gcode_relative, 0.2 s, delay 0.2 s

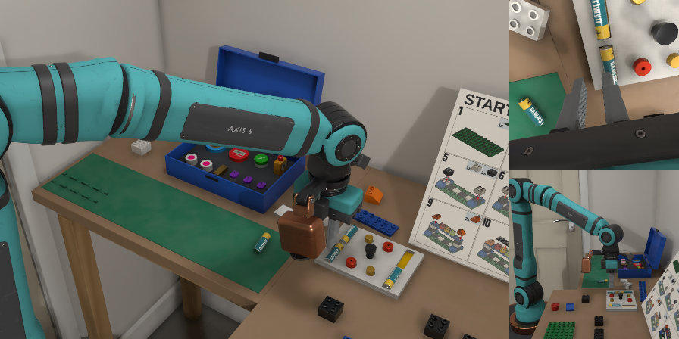R 548 -272 826, 0 0 -100, 1 -100 0, 19. Camera -196 -624 1582, 67 45 -59, 56 -83 0

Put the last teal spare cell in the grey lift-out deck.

G91 G1 X-11.9 Y31.4 Z-4.5 A-0.3 B-0.1 C2.3 S25.1
